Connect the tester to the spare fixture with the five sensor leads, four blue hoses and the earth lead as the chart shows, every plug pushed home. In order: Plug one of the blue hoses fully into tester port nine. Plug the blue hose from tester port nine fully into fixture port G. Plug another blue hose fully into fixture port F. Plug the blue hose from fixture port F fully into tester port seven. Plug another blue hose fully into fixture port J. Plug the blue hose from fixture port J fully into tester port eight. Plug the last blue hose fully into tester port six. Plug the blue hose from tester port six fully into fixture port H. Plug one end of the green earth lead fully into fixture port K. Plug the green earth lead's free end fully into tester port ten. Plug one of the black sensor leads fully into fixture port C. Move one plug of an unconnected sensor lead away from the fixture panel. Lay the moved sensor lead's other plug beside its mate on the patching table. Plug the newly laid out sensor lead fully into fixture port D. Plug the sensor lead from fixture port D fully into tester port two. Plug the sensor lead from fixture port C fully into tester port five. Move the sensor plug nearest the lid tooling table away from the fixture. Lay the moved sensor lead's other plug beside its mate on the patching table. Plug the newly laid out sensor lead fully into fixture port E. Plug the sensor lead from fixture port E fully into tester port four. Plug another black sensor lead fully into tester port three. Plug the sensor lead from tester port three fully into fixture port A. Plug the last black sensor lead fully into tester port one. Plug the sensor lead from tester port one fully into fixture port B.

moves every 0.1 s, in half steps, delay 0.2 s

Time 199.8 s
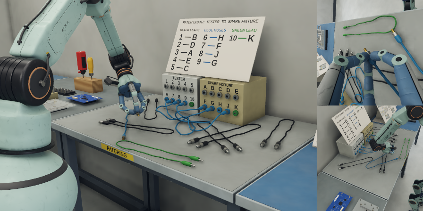C515 R478582538531564430481576562007t500489646i511503643m488502644e442478526

R504488545500448494500
R504488545498448493500
R505488543496448494500
R506490541495448496500
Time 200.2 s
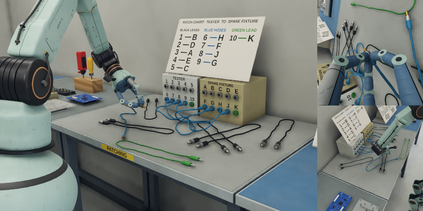C515 R479579549558563448462577551007t500489646i511503643m488502644e434474525

R506492541495448496500
R505496543493448495500
R505498543491448496500
R506502545491448496500
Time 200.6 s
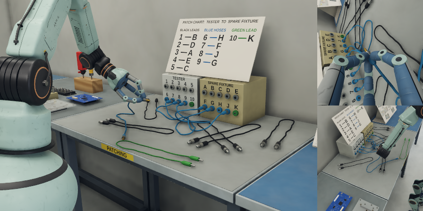C515 R481577560576559473448580529007t500489646i511503643m488502644e430471523

R508504546490448498500
R508508546488448498500
R510510547486448497500
R511514549486450497500
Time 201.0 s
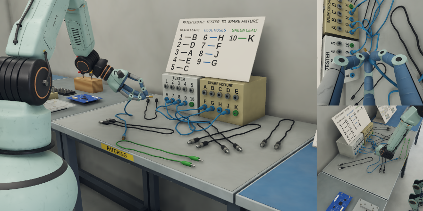C515 R483577570582557500443582501007t500489646i511503643m488502644e428469522

R512516552486450497500
R512518556486450497500
R514520559485450494500
R520524564486452492500
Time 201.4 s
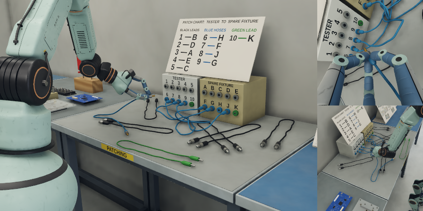C515 R485581583579556524451582470006t500489646i511503643m488502644e431470522

R527528568486454492500
R535532565490462494500
R541532555493476495500
R537526542497488497500
